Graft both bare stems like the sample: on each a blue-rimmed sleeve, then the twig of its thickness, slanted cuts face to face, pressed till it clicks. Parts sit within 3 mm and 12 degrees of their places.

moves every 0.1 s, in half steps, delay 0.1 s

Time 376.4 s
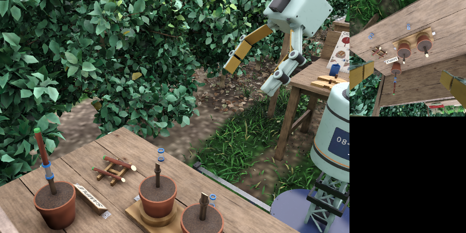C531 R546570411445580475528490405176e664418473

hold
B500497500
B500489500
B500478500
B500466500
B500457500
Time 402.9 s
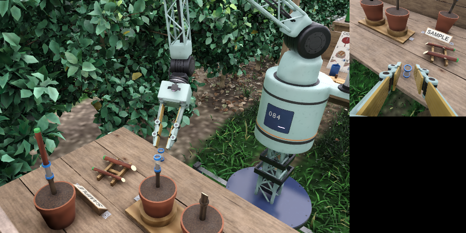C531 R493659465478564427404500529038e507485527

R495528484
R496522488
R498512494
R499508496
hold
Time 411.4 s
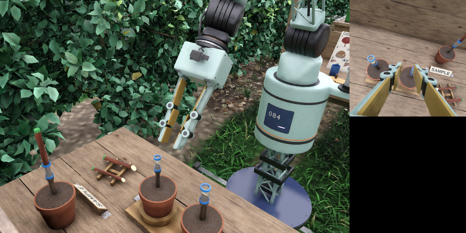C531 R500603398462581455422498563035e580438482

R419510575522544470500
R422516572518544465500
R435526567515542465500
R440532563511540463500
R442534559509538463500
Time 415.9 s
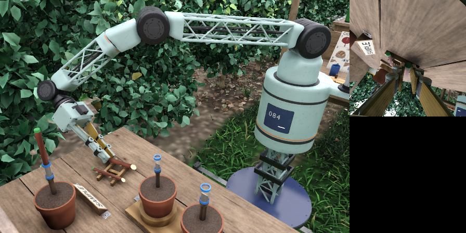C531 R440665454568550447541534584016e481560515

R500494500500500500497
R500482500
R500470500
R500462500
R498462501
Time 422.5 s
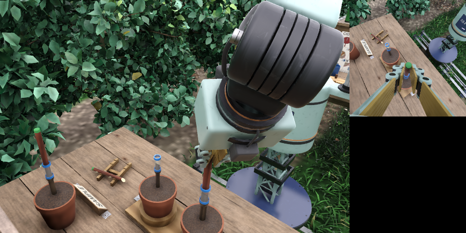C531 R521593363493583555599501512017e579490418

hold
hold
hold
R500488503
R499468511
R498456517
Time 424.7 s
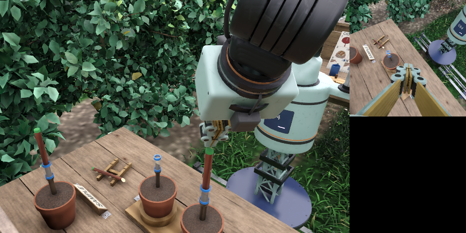C531 R521582367492583555599502512000e580483423

R500522500
R500526500
R500524500
hold
R500518500
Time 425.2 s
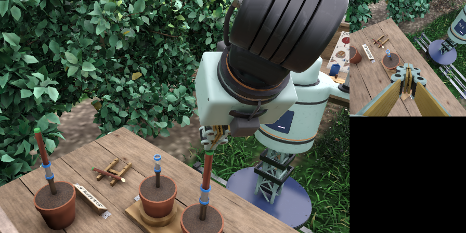C531 R521585367492583555599502512000e580484422

R498506501
R498496501
R498488501
R500484500
hold
hold
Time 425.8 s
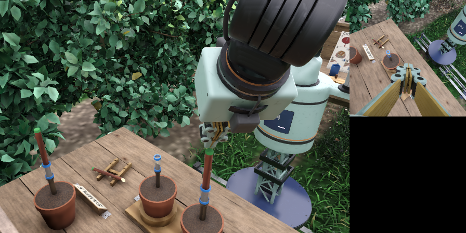C531 R521583367492583555599502512000e580483423

hold
R491480507498498497500
R479464519497498492500
R456462540493500485500
R434478558491500479531
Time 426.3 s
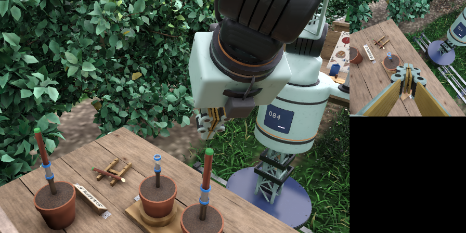C531 R518577370494584553599499513000e579481425

R416494572489498470500
R415508576485496466500
R412524575483492462500
R415530576482490461500
R416540572477488462500
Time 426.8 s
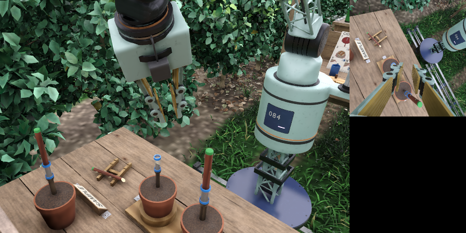C531 R496579389518589543594472520031e559480439

R420548569473486463500
R424550568469484464500
R426554561465484466500
R432558559462484469500
R434560558459484471500
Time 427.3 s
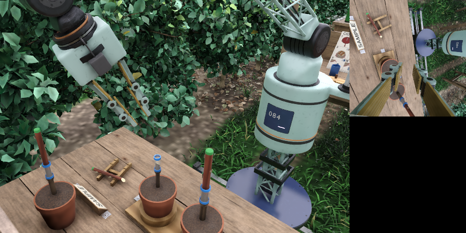C531 R476592406543587523576451543031e533491455

R437564555457484475500
R437566553456484476500
R440566550454486481500
R439572551452486485500
R443574550452488487500
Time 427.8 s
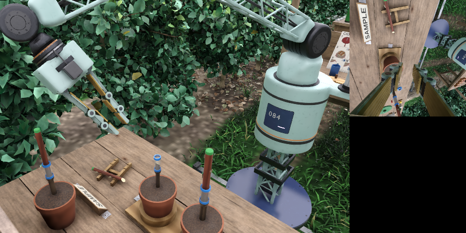C531 R459609420561579497556459572031e510508473

R442580549451490490500
R442586549449490494500
R442588549449492497500
R444592545452494500500
R448594541456496502500
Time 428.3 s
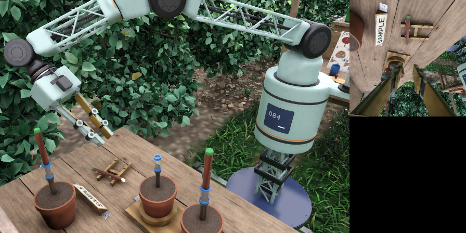C531 R443631434568567471545493589031e493532491

R455590536461498506500
R461584531468500505500
R472568522477500506500
R480556511484500505500
R491536502
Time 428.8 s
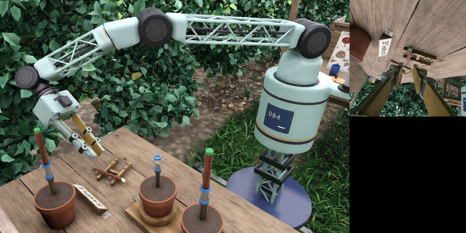C531 R432652442568557454542521588031e483559505

R496524498497502502500
R500508497
R500504500
hold
hold
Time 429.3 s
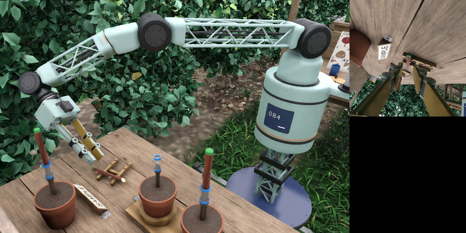C531 R432656442567557452542524587031e482564507

R501510494
R503522490
R504534486
R507534487
R506528488
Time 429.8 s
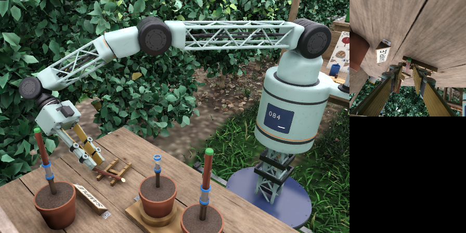C531 R432661440567557452542524587031e483567505

R504522492
R500514497500500500500
R502508499
hold
hold
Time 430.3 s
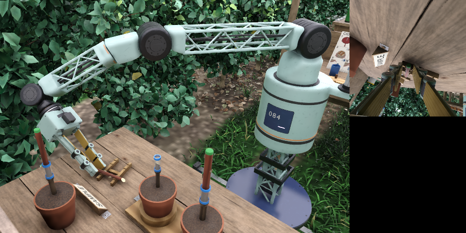C531 R433666438567557452542524587031e483572504

hold
R498500501500500500478
hold
R500500500
hold
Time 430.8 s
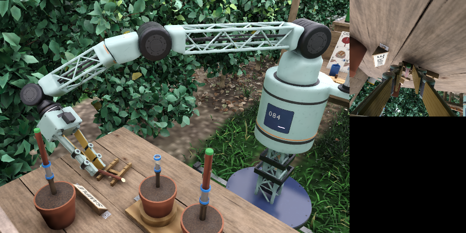C531 R433666439567557452542524587022e483572504

hold
hold
R500498500500500500494
R500488500
R500476500
R500466500
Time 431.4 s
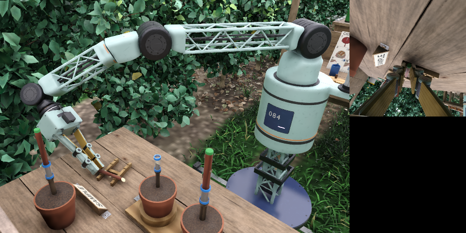C531 R433665438567557452542524587014e483571504

R500462500
R500466500
R500474500500498500500
R500488500
R500494500500500500504
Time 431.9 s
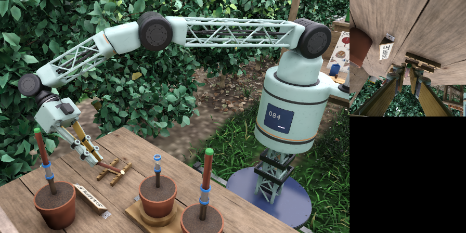C531 R433656438567557452542524587014e483563504

hold
hold
hold
hold
hold
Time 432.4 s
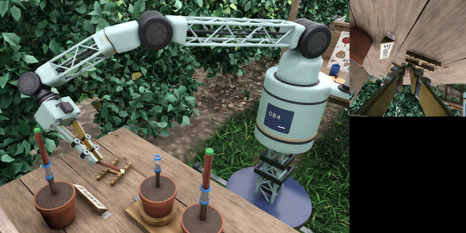C531 R433655438567557452542524587014e483562504

R505478496506500498500
R511452491515502496500
R520424484530504496500
R527412479540506496500
R532406472547506495500
R532408472550508496500
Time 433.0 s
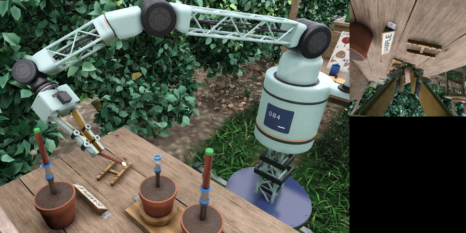C531 R437642436567563460547507588014e487546499

R533416471552512497500
R533422471551514500500
R532426472551514503500
R533430474551516506500
R534434473547518508500
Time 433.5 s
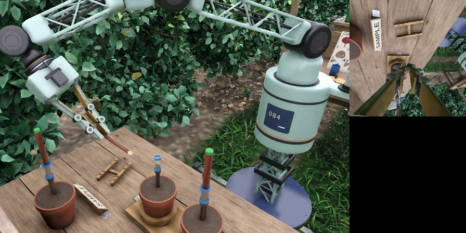C531 R445619428563576484557468575014e498524484

R533436471546518509500
R533438471546520512500
R535438470545520515500
R536438469545520518500
R536442469543522519500
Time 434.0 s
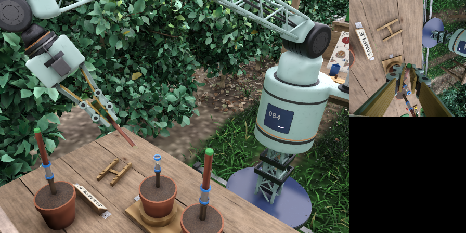C531 R454602421554584506574450545014e511508471

R539444466542522520500
R543444464539522523500
R544446460538522526500
R549448459538522529500
R555450454535522531500
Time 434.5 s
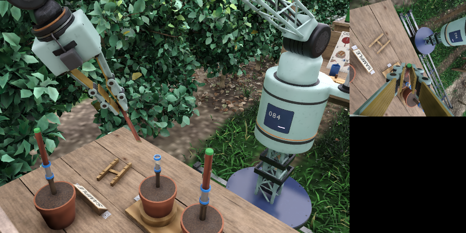C531 R465587412539588528590457509014e526497457

R561454449533522532500
R570462440532518534500
R575478433531516532500
R571500438527512527500
R554520452521508519500
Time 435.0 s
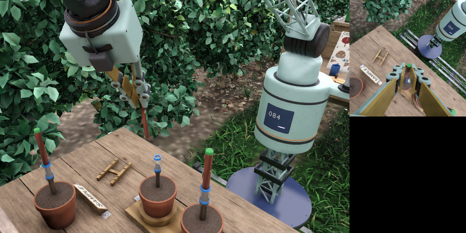C531 R482576397520585548598488482014e546490442

R532532472513506510500
R513534490
R503526500502502499500
R500514500
R499506498
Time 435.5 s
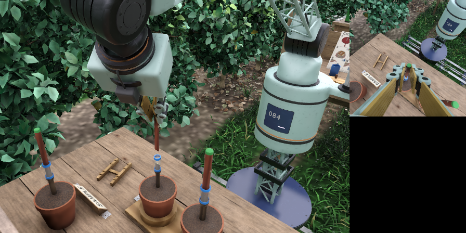C531 R490583391513581557597500477014e552495432

hold
hold
hold
R500504500
R500510500
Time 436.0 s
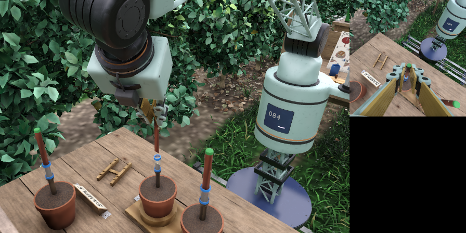C531 R490584390513581557597500477014e552495432

R500514500
R500516500
R501514502
R501514502
R503514500
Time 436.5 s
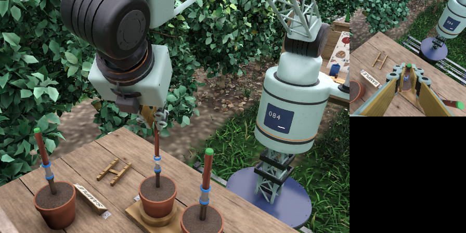C531 R490588390513581557597500477014e552496432

R503516500
R500518500
R500522500
R500518500
R500510500
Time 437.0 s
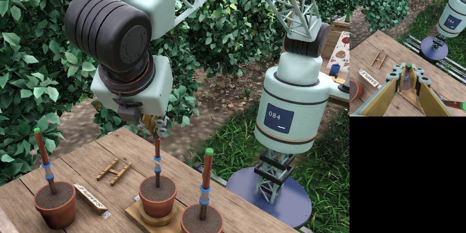C531 R490592391513581557597500477014e551497431

R500504500497500500500
hold
hold
hold
R500500500500500500514
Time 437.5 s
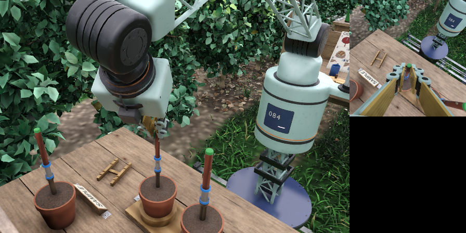C531 R490593391513581556597500477014e551496432

hold
hold
hold
hold
hold
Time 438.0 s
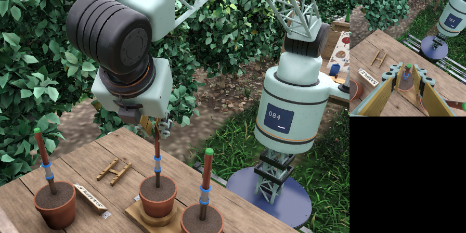C531 R490593391513581557597500477028e551496432

R500488503
R502468509
R506454513
R506454513
R503466510
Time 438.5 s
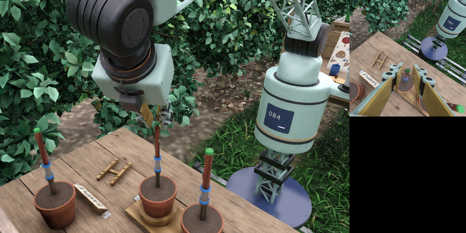C531 R491587393513582556597500477028e552493434

R502480506
R502490503
R501496502
hold
R500500500502500499472
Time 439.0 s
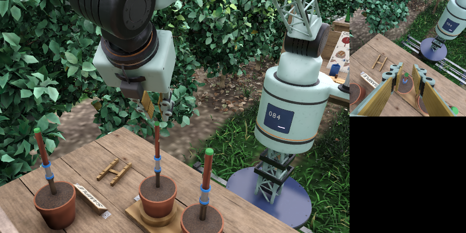C531 R491583394513582556597500477028e554489436

hold
hold
hold
hold
hold
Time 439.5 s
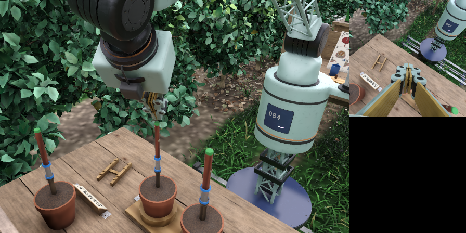C531 R491583394514581557597500477000e553490435

R500504500
R500514500
R500522500
R500524500
R500524500
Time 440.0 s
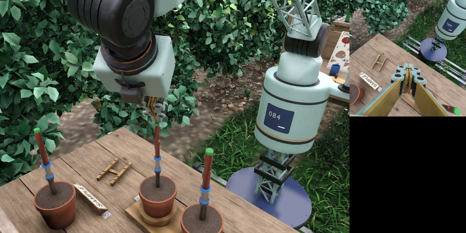C531 R491585394514581557597500477000e553490435

hold
R500518500
R500508500
R498498501
R498488501
R500484500
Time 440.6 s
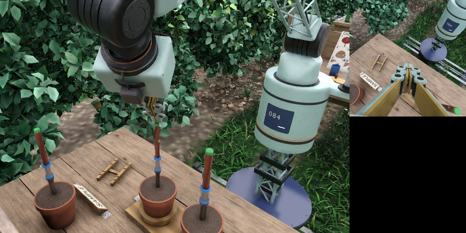C531 R491584394514581557597500477000e553491435

hold
hold
hold
R500486500
R501468502500500500540
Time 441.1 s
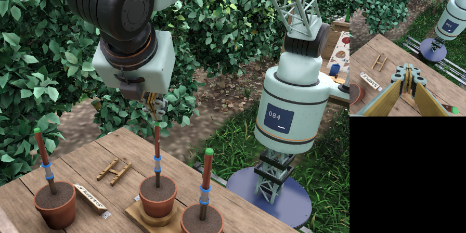C531 R491583394514581557597500477000e553490435

R505448506500500500540
R512436511500500500540
R519428518500500500540
R527426527500500500540
R529432530502500499540
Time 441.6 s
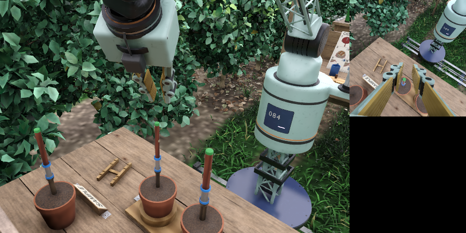C531 R494569396513582556597500477034e556483439

R527446527502500499540
R521466519502500499538
R517476515
R508488507
hold
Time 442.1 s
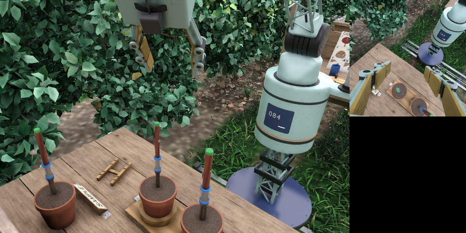C531 R500556402513582556597500477100e563470446

hold
hold
hold
hold
hold
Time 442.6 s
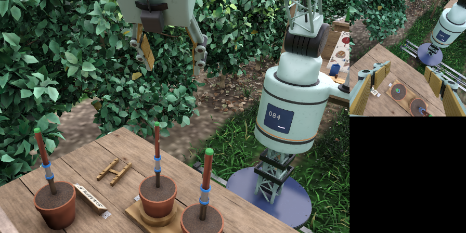C531 R500555403513581557597500477100e563471446

hold
hold
hold
hold
hold
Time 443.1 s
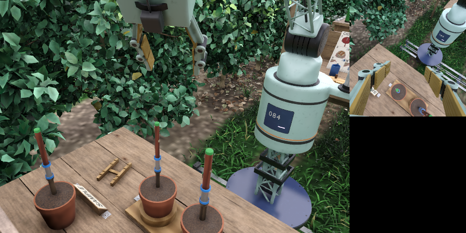C531 R500555403514581557597500477100e563471445

hold
hold
hold
hold
hold
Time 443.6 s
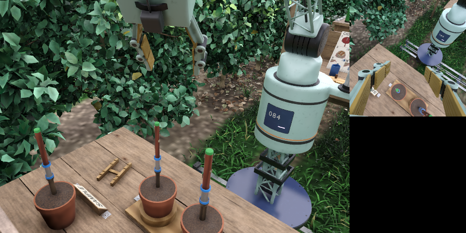C531 R500555403514581557597500477100e563471445

done
